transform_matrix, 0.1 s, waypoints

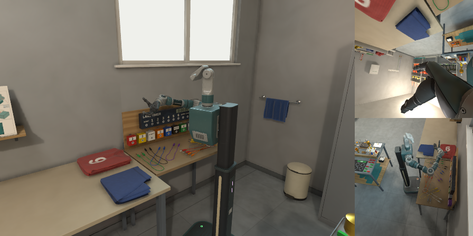R 490 124 1240, 3 91 42, -47 38 -79, 96, tips 15 -12 123, 24 105 124, 6 106 125, -10 40 66, -21 39 60. Base. Camera -601 1145 1556, 59 -76 -26, -79 -61 0
matrix: 0.882 -0.470 0.033 0.490 0.170 0.384 0.907 0.124 -0.439 -0.795 0.419 1.240; gripper: 0.096; thumb: 0.015 -0.012 0.123; index: 0.024 0.105 0.124; middle: 0.006 0.106 0.125; ring: -0.010 0.040 0.066; little: -0.021 0.039 0.060
base: 0.000 0.000 0.000

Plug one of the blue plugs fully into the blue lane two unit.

matrix: 0.900 -0.417 -0.126 0.474 0.250 0.258 0.933 0.117 -0.356 -0.872 0.337 1.205; index: 0.023 0.106 0.124
base: 0.000 0.000 -0.001
